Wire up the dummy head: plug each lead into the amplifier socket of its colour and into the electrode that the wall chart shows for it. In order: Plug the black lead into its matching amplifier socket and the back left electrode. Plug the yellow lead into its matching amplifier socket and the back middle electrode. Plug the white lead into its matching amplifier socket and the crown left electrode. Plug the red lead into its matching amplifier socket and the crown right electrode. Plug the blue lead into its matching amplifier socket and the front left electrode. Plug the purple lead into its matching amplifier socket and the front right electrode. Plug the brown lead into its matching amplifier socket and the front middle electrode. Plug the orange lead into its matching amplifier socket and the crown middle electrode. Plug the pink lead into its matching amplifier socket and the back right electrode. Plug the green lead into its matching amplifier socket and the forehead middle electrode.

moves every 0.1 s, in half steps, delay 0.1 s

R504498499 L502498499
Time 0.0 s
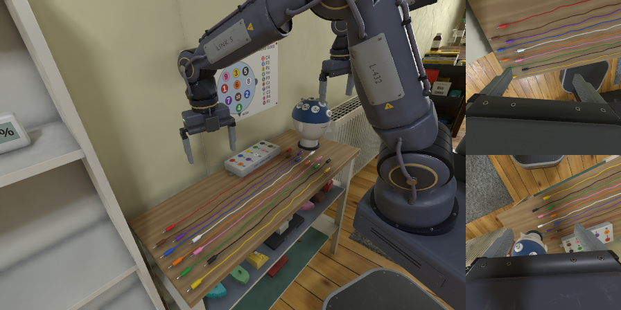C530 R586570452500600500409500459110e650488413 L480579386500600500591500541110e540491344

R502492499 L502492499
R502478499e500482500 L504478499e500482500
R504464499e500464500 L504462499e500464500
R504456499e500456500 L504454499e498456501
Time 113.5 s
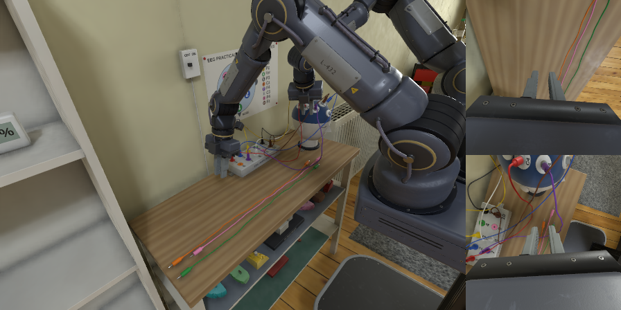C530 R565587460525590537590493457018e618493459 L479612405481597484573503432018e525498373

R493586486522522490500 L452530403473502525500
R492588491522522490500 L451532404473502524500
R492588493522524490500 L452532405473504525500
R495588496523524488500 L452534405472504526500
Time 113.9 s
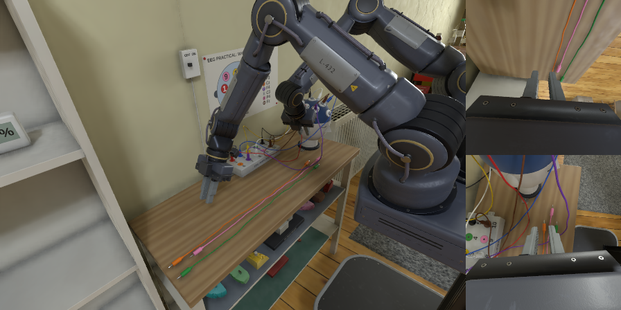C530 R563606458539580546581494441018e598506452 L468619384464587466571502430018e525502380

R497584497522520490500e436592476 L457534412473502524500
R498580499518518492500e450590481 L459534422476502521500
R503578503514514493500 L464538432480502517500
R505566504508508497500 L472540447487502512500
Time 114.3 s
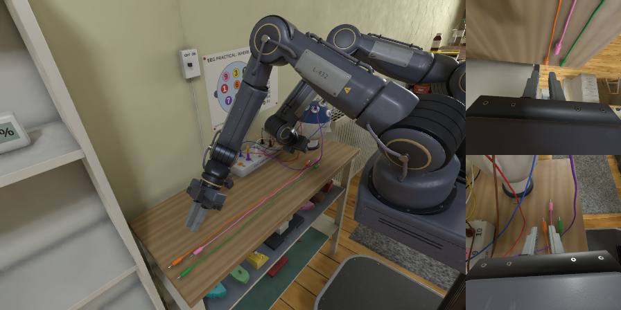C530 R562625457553569550570498428018e584526446 L458627365450572451570500428018e525514392

R507548504503504500500 L481534464493502508500
R509532505 L490528481
R506516505 L498516493
hold
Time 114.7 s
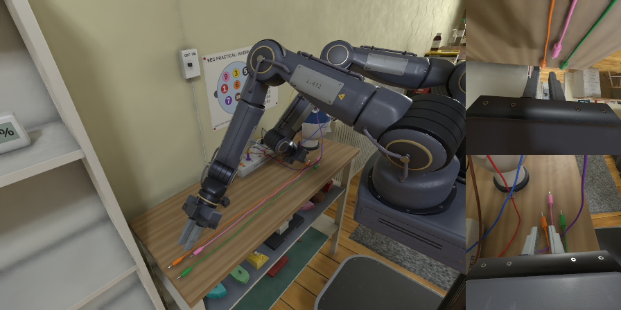C530 R563634458555567550568499426018e580536445 L454635358447567449569499428018e523526398

hold
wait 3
R504498501 L504496501
hold
hold
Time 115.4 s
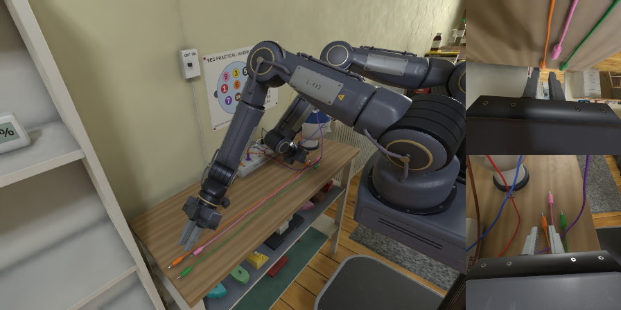C530 R563635459555567550568499427018e580536445 L454635358447567449569500428018e522527398

R503500500
hold
R504502501500498500500 L501500498
R514512505502486501500 L492510491
R526524512502476501500 L483522483499502502500
R530530521502482501500 L479530476
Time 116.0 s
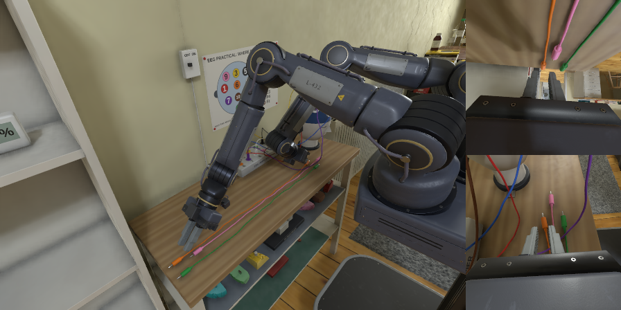C530 R564636459552567553571500430018e580536445 L453636358447567449569500428018e522528398

R526530525 L477530477
R518522519500498500500 L483522483
R511512509 L492510491
R506502505500500500500
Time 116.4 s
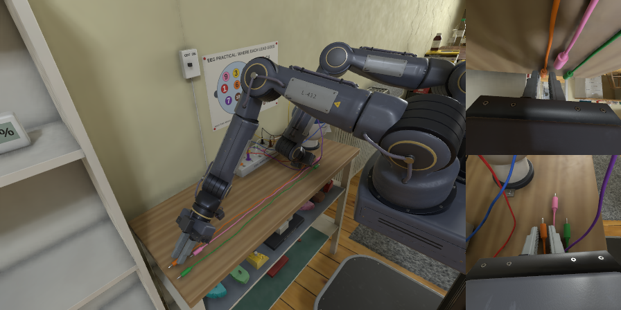C530 R569642464548567557577500436018e580537446 L448642353446567449569499427018e518535396

R506502502
L503498500
R504502501500500500482 L503498500502500501482
hold
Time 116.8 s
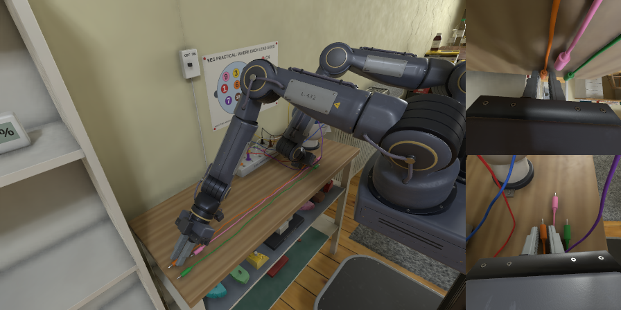C530 R569642464548567557577500436018e580537446 L448643353446567449568500427018e518536396

hold
hold
hold
hold
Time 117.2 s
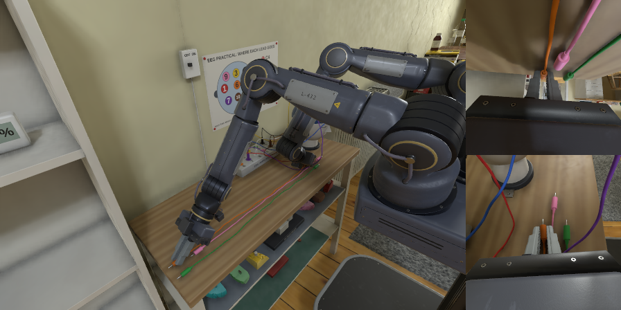C530 R569642464548567557577500436011e580537447 L448643353446567449568500427011e518536396

hold
hold
R505496494 L503488503
R510488482 L508476507
R516472466497500503500 L514458515504500495500
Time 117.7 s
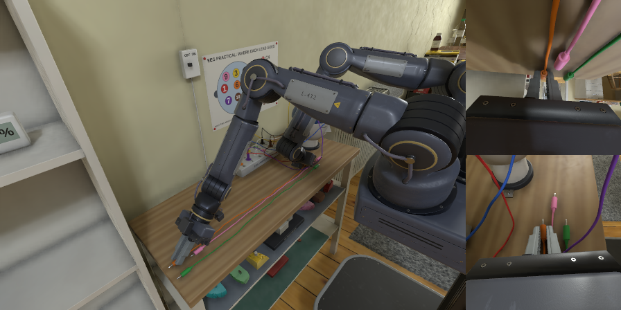C530 R570642464548567557577500436011e580537446 L448642353446567449568500427011e518535396

R521456455495500506500 L520448526508500491500
R519444450488500511500e526436512 L523440541514500483500
R518434458480500514500 L528438553518500479500
R515424468476500519500 L531438562522500474500
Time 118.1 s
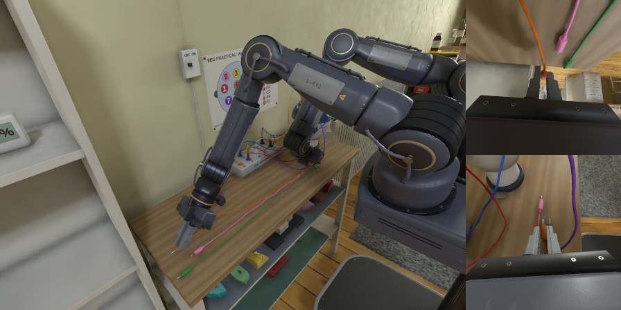C530 R573634455544571554577501436011e583526446 L452632359451574454568500427011e519520389

R513416476473500522500 L533438569525500474500
R512408484470500522500 L532434576526500473500
R511404496470500522500 L532438579525500471500
R511404509469500523500 L535440581525500471500
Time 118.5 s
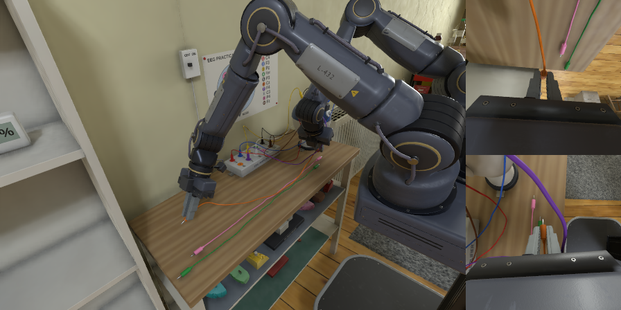C530 R575616449532587539577500437011e600506454 L458618374466588468568500427011e520503371

R511406518469500523500 L536446584526498473500
R512410529470500522500 L534456586526498473500
R513412540470500522500e629464528 L534470588526500473500
R513412549470498525500e626474520 L536484593526500473500
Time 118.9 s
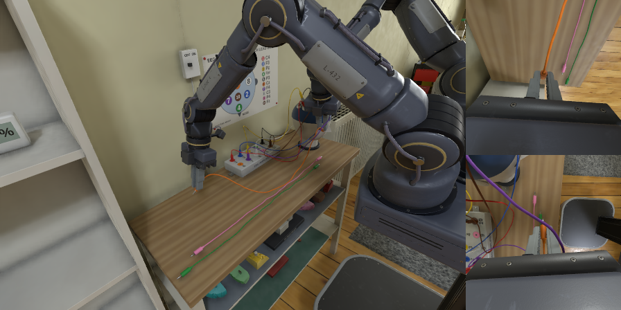C530 R577595452515597518578499437011e628491462 L465607392485598486569500427011e520499361

R513414552470498525500 L538496597524500473500
R512416553472500523500 L538506599524500473500
R512422556470500522500 L536512598525500474500
R511432560470498522500 L536516598526500473500
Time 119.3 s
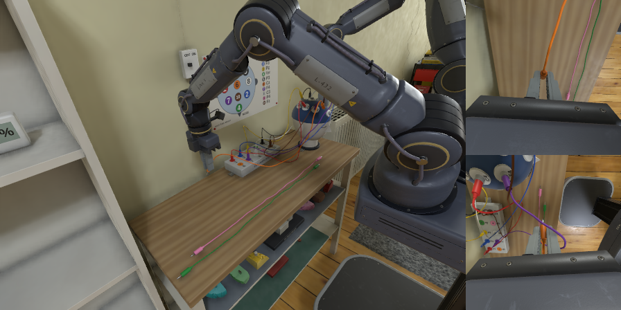C530 R580577464497600496578500437011e653486464 L473606413506600504568499427011e515505362

R510446565472498523500 L538516599526500473500
R508466573472498523500 L541518599526500473500
R508484579470498522500 L542520592525498474500
R506500585469500523500 L546524588525498474500
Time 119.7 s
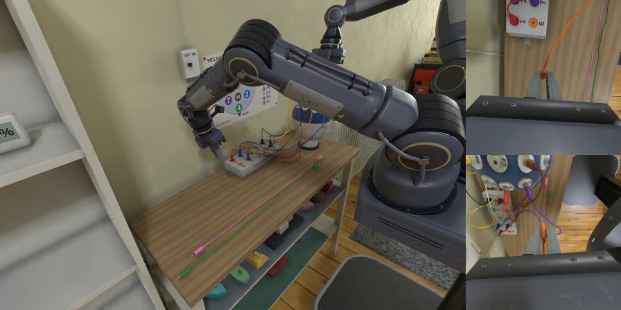C530 R582564478480595474579500438011e664488466 L481609435526594523568499427011e510517368

R504512586470500525500 L548528582525500474500
R505522579473498522500 L549534569524500476500
R503528572476498519500 L548540558521500479500
R501534554484500512500 L538542539515498486500
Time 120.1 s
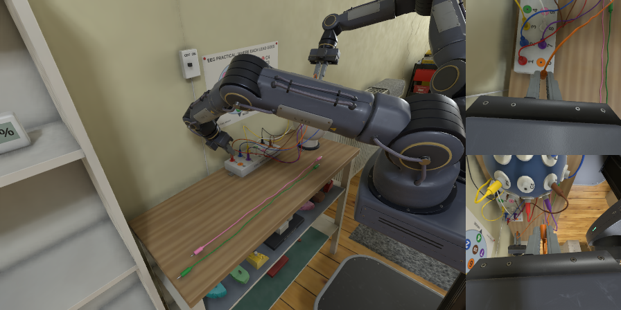C530 R583566497465582454579500439011e666502479 L491616453543581539568499427011e506532373

R503538537491500508500 L527542524509498492500
R502528515 L515530510505500497500
R502520504 L507522504
R500510500500502500500
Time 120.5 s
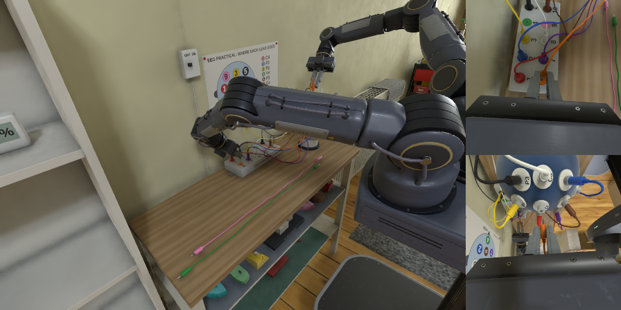C530 R583574506460574447580500440011e665512487 L497624460549575545568500427011e504541375

L500502497500500500500
hold
hold
hold
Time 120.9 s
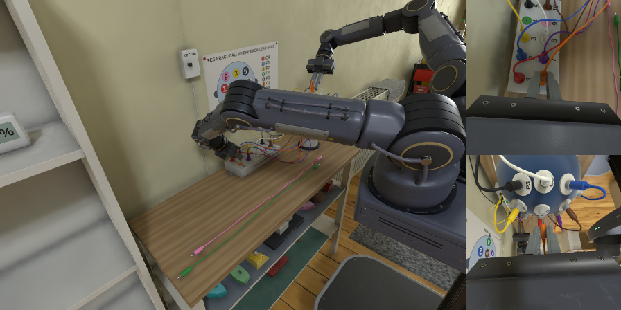C530 R583575506459574447579500439011e665513487 L497626460549575545568500427011e504543375

hold
hold
R500498497 L500498497
hold
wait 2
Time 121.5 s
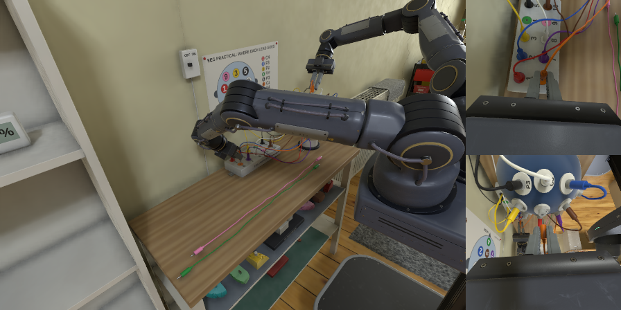C530 R582575506460574447579500439011e664513487 L497626460549575545568500427011e504543375

R503502497 L501504498
R503506497502498501500 L501508498
R501512498 L500512497
R501514498 L500514497503500500500
R501514498 L501514498
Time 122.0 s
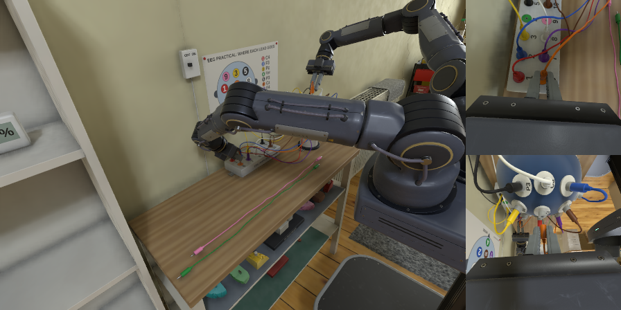C530 R583577506460574447580500440011e665514487 L497628460549575545568500427011e504544375

R503510497 L501510498500500500500
R501506496
hold
hold
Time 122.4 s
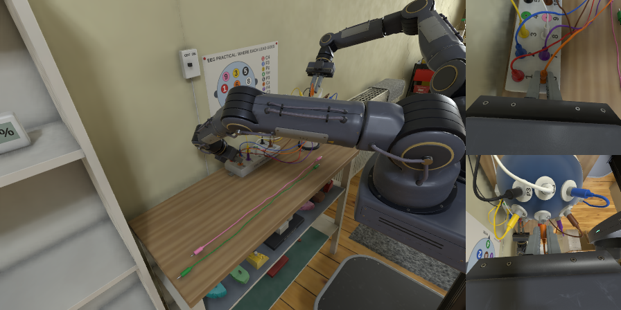C530 R583579506459574447580501440011e665515488 L497630460549574546568500427011e504546375

R501506496 L501508498
R501512496 L501512498
R501516498 L500514497
R501518498 L500518497
R501520498 L500520497
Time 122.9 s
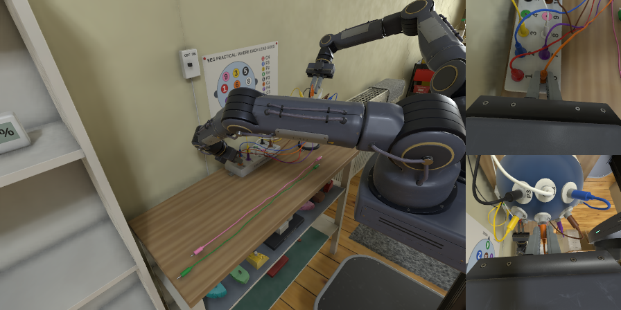C530 R583580506459574447580501440011e665515488 L497631460550574546568500427011e504547376

R501522498 L500522497
hold
R501512498
R501506498 L501508498
